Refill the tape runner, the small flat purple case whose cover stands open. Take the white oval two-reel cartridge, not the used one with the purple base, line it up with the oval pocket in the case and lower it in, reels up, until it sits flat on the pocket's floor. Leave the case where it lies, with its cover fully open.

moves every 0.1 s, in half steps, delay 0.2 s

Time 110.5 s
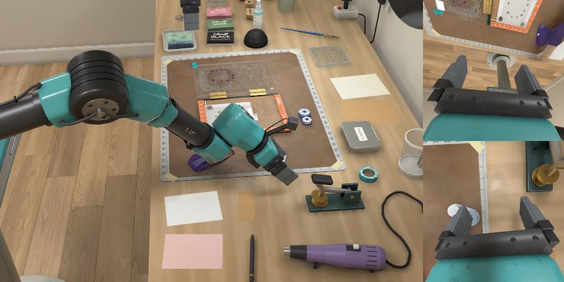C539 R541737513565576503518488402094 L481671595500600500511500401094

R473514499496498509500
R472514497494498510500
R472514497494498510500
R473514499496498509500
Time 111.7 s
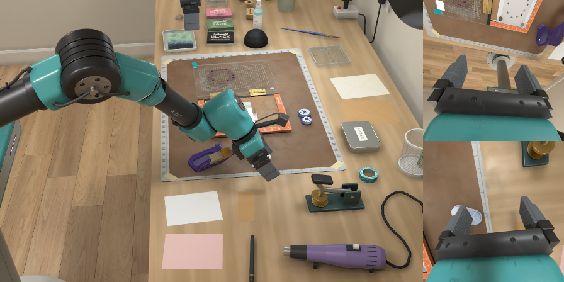C539 R531733514553584486501483401091 L481671595500600500511500401094

R496502532503534530494
R495508536513524536500
R497510536520516538500
R497512536523510535500
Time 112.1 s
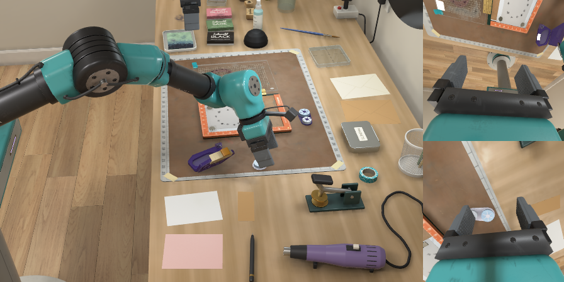C539 R531733520532592477480483404082 L481671595500600500511500401094

R496514532527502532500
R498512523525498527500
R498514517517496516500
R498516509508496508500
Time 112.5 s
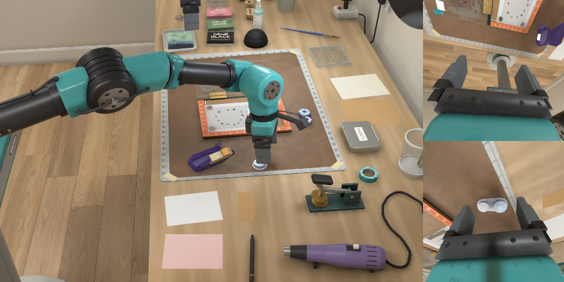C539 R530735528504600496478497403082 L481671595500600500511500401094

R499510502
R500504500500500502500
hold
hold
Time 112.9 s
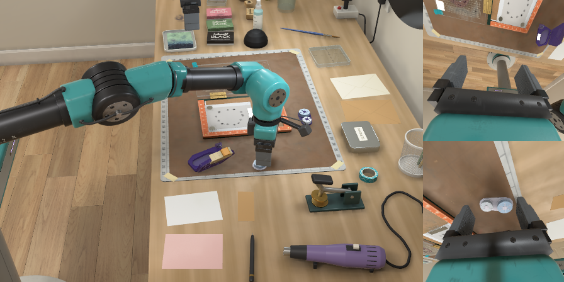C539 R530738529500600500480500402082 L481671595500600500511500401094

R495502497500514500500
R491506496500526500497
R491504496500528500500
R489506497500528500500
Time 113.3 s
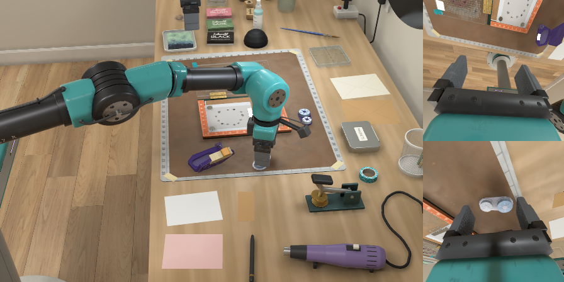C539 R529738529500600500473500404082 L481671595500600500511500401094

R493508498500518500500
R498512499
R500514500
R500512500
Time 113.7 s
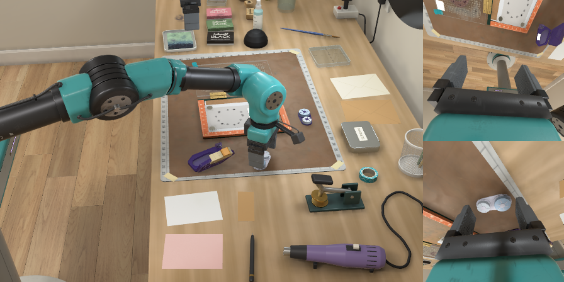C539 R528740528500600500458500409079 L481671595500600500511500401094

R500510500
R502506500
hold
R500500500
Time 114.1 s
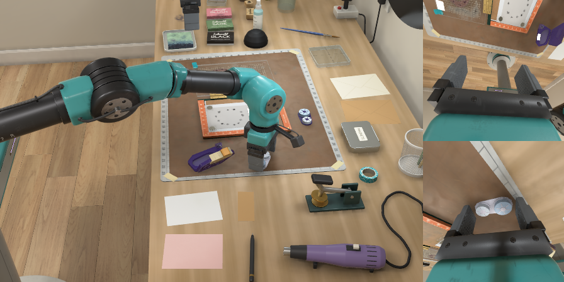C539 R528742528500600500458499409079 L481671595500600500511500401094

R500498500500500500481
R500500500
hold
hold
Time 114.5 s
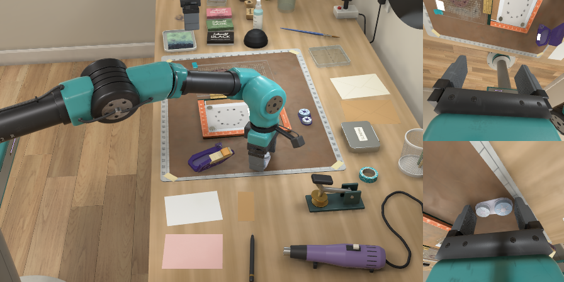C539 R528742528500600500458500409071 L481671595500600500511500401094

R500500500
R500500500500500500493
hold
R500500500500500500504
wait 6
R500486500500502500500
R498468500500508500500
R490450500500528500500
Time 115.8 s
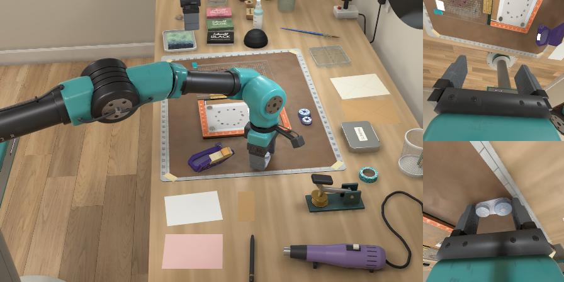C539 R528741528500600500457500410065 L481671595500600500511500401094

R484444500500550500500
R480448501500566500500
R476462502500574500500
R476472502502576500500
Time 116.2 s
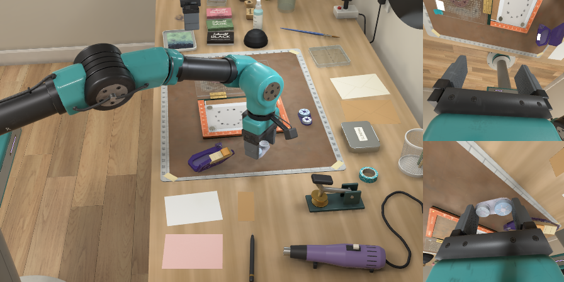C539 R525731528500600500434500425065 L481671595500600500511500401094

R476476502502578500500
R476480502500578502500
R476482502500578502500
R476486502500578502500
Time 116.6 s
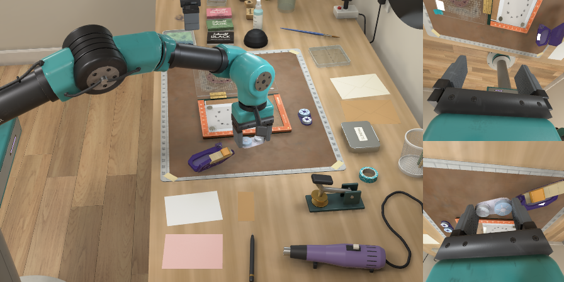C539 R519725529500600500402500481065 L481671595500600500511500401094

R476486502500576500500
R475488500500578500500
R477488500500578500500
R478492501500578502500
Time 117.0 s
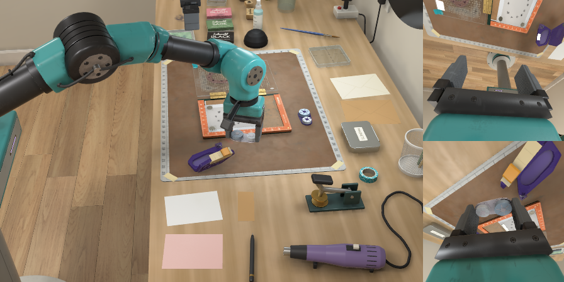C539 R514722529500600500408500539065 L481671595500600500511500401094

R476492502502578500500
R476496502502578500500
R476496502500576500500
R476498502500576502500
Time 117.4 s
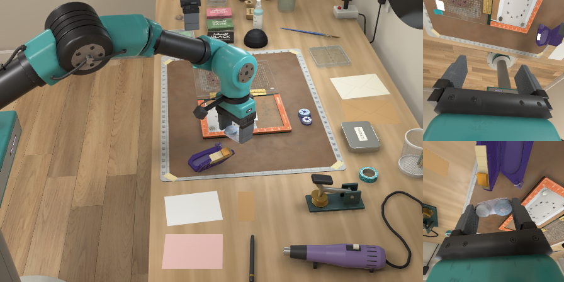C539 R509720529501600500447500585065 L481671595500600500511500401094

R476498502500578502500
R477500500500578500500
R475502500500578500500
R476504502502578500500
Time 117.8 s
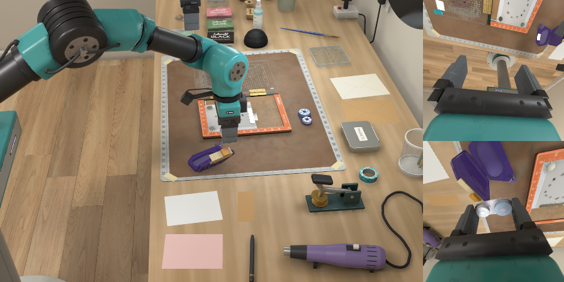C539 R504720529500600500494500600065 L481671595500600500511500401094

R476508502502578500500
R476512502500578502500
R478520501500576502500
R480534501500566500500
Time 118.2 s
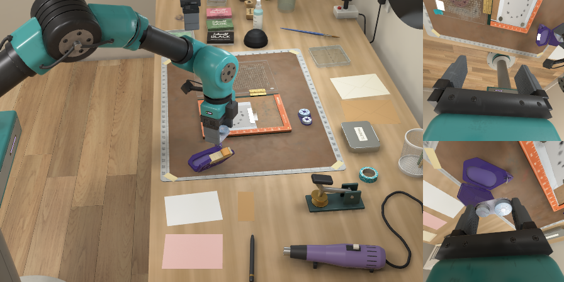C539 R498722530500600500558500581065 L481671595500600500511500401094

R484544500500554500500
R490542500500532500500
R496534501502512500500
R500518500
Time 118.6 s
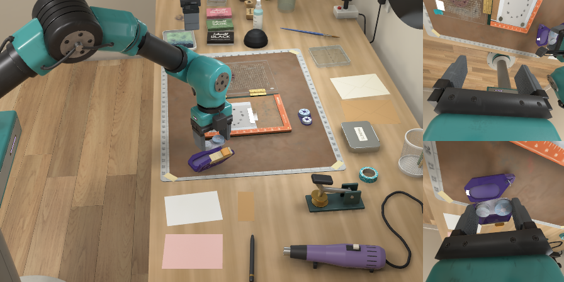C539 R494730530500600500585500552065 L481671595500600500511500401094

R501504498500502500500
hold
R500500500
R498502500500498498500
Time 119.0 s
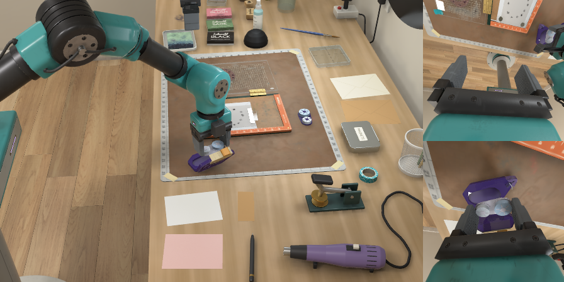C539 R494732530500600500586500550065 L481671595500600500511500401094

R489510499502498493500
R481520497507496488500
R479524497507496488500
R481524499506498492500
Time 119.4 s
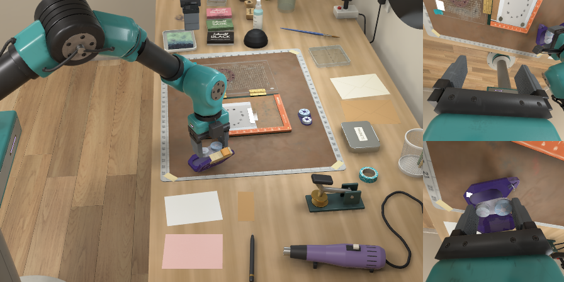C539 R492735529505600503585494552065 L481671595500600500511500401094

R489520499505498495500
R498512499
R500508500500500500500
R500506500
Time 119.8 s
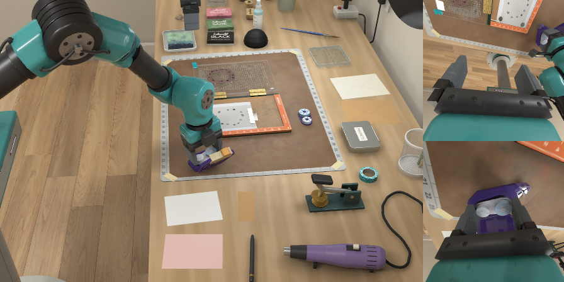C539 R490739529510599506584489553065 L481671595500600500511500401094

R498502499
hold
R498500499
R495502497
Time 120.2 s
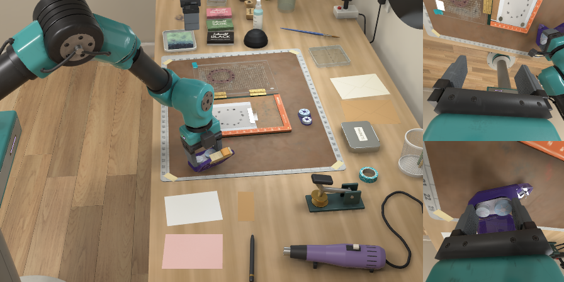C539 R489739529509599506584489553065 L481671595500600500511500401094

R498502499499500502500
R500504500497500505500
R500506500496500507500
R500508500494500510500
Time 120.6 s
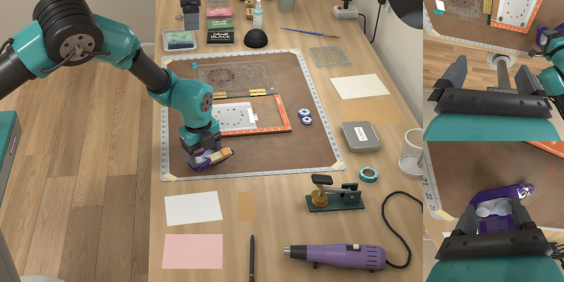C539 R489740529508600505584491553065 L481671595500600500511500401094

R502506501494500510500
R502506501494500508500
hold
hold
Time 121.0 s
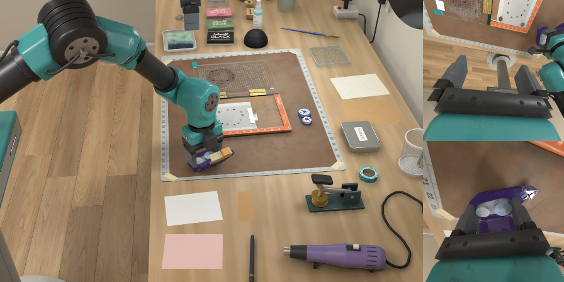C539 R489741529501600500585499553065 L481671595500600500511500401094

hold
R500502500500500500510
R500502500502500500505
hold
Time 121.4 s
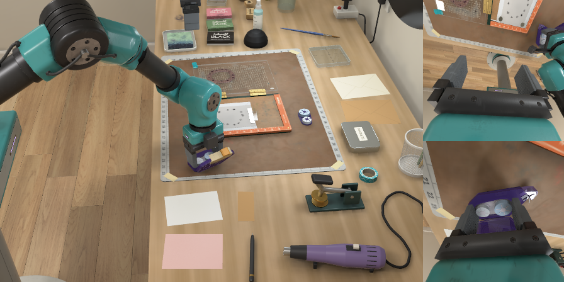C539 R489741529500600500585500553071 L481671595500600500511500401094

hold
R500492500
R498478500
R491452496
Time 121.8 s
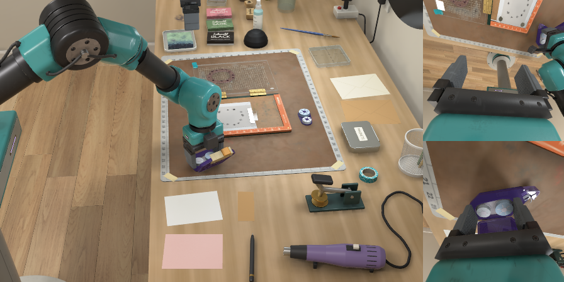C539 R489741529500600501585499553070 L481671595500600500511500401094

R479424491
R470408487500500500523
R465410484
R469426485
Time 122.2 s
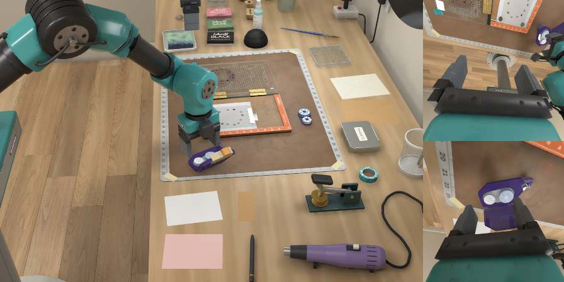C539 R485726527501600501585499553072 L481671595500600500511500401094

R479452491
R486474495
hold
R500498500
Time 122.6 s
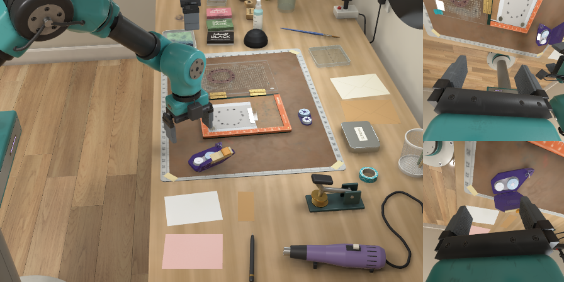C539 R480714525501600501585499553093 L481671595500600500511500401094

hold
hold
R500500500
hold
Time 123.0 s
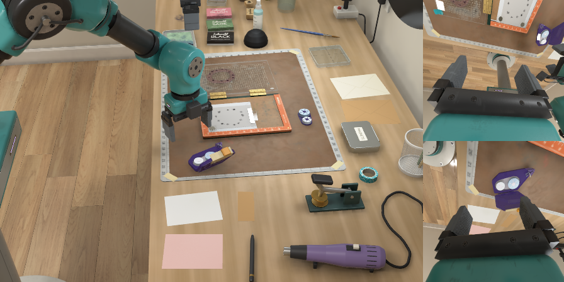C539 R480714525501600501585499553093 L481671595500600500511500401094

hold
hold
hold
hold
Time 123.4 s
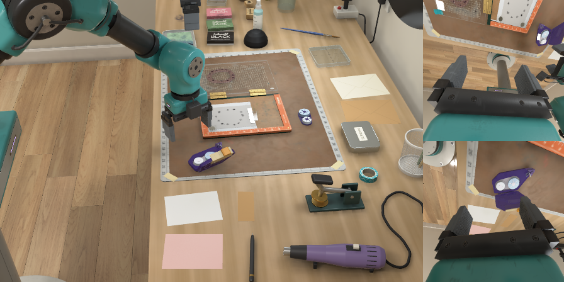C539 R480714525501600500585499553093 L481671595500600500511500401094

done
